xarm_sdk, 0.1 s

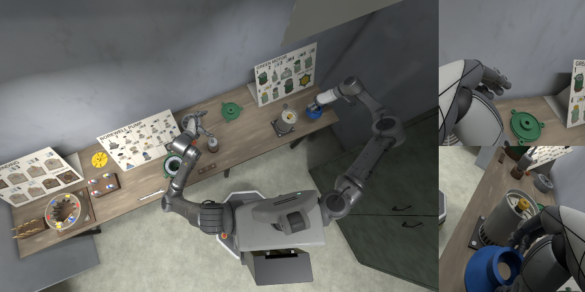R 649 -396 185, 1 0 -100, -11 99 0, 48, tips 13 18 134, 26 81 135, 7 82 135, -11 46 60. L 556 239 291, 19 -74 -64, -97 -26 1, 104, tips 8 15 130, 25 -117 132, 7 -117 133, -12 -118 128. Base. Camera 97 202 1436, 28 -1 -96, -7 -100 -1
right.set_servo_cartesian([648.8, -395.8, 185.1, 180.0, 0.5, -173.5])
right.set_gripper_position(393)
right.move_thumb(13.2, 17.6, 134.1)
right.move_index(26.4, 81.2, 135.4)
right.move_middle(7.2, 82.3, 135.1)
right.move_ring(-11.0, 46.2, 60.2)
left.set_servo_cartesian([556.2, 239.2, 290.6, 179.5, -49.9, -74.8])
left.set_gripper_position(850)
left.move_thumb(8.2, 14.8, 130.4)
left.move_index(25.3, -117.3, 131.7)
left.move_middle(6.8, -117.3, 132.7)
left.move_ring(-11.7, -117.9, 128.4)
base.move(0.0, 0.0, 0.0)

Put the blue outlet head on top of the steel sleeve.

right.set_servo_cartesian([645.4, -375.5, 221.1, 179.8, 0.0, -155.7])
right.set_gripper_position(273)
right.move_thumb(15.2, 41.5, 129.1)
right.move_index(24.8, 69.6, 133.2)
right.move_middle(6.7, 70.8, 132.0)
left.set_servo_cartesian([555.5, 239.6, 290.9, 179.5, -50.0, -74.8])
left.move_thumb(8.3, 15.2, 129.7)
left.move_index(25.3, -117.6, 131.6)
left.move_ring(-11.7, -117.3, 128.9)
